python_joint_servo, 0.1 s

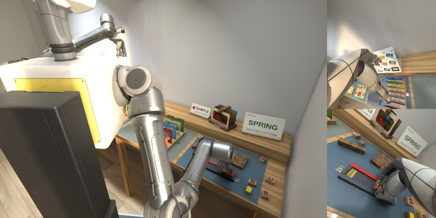R joints -40 15 27 124 26 -55 12, 213 -576 34, 4 1 -100, 85 -53 3, 33, tips 14 23 134, 26 72 136, 7 73 136, -11 47 60. L joints 85 39 -51 103 60 -102 71, 689 56 523, 0 0 -100, -100 0 0, 104, tips 9 10 133, 25 -112 135, 6 -113 135, -11 -113 131. Torso joints 839. Base. Camera -435 -365 701, 88 11 -45, 11 -99 -3
right.servo_j([-0.705, 0.264, 0.464, 2.172, 0.449, -0.959, 0.201])
right.gripper.move(0.033)
right.move_thumb(0.014, 0.023, 0.134)
right.move_index(0.026, 0.072, 0.136)
right.move_middle(0.007, 0.073, 0.136)
right.move_ring(-0.011, 0.047, 0.060)
left.servo_j([1.486, 0.689, -0.885, 1.801, 1.044, -1.776, 1.248])
left.gripper.move(0.104)
left.move_thumb(0.009, 0.010, 0.133)
left.move_index(0.025, -0.112, 0.135)
left.move_middle(0.006, -0.113, 0.135)
left.move_ring(-0.011, -0.113, 0.131)
torso.move(0.839)
base.move(0.000, 0.000, 0.000)

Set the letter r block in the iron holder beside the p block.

right.servo_j([-0.707, 0.264, 0.465, 2.180, 0.448, -0.963, 0.204])
right.gripper.move(0.052)
right.move_thumb(0.013, 0.013, 0.133)
right.move_index(0.026, 0.083, 0.135)
right.move_middle(0.007, 0.083, 0.135)
right.move_ring(-0.011, 0.044, 0.067)
